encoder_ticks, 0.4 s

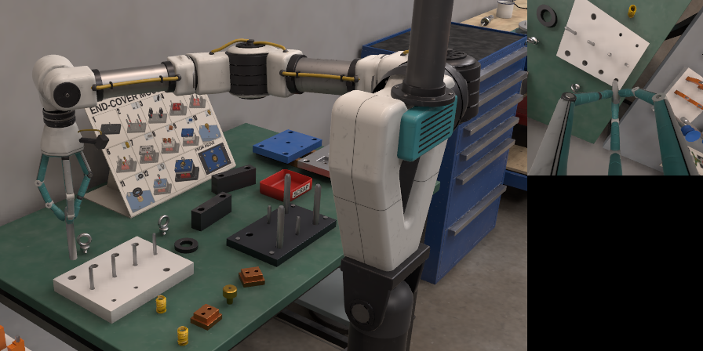R joints 85 -2 -88 61 83 -89 -27, 660 114 1026, 1 0 -100, 0 100 0, 10, tips 0 -11 199, 11 7 199, -9 5 199. Torso joints 471. Base. Camera -440 925 1735, 54 -73 -42, -79 -61 3
3012,2027,1049,2743,2998,1033,1739,10,0,-11,199,11,7,199,-9,5,199,471,0,0,2048

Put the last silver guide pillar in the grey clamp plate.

3024,2231,1067,3020,3017,999,1811,0,0,4,193,-9,-5,190,11,-6,190,471,0,0,2048
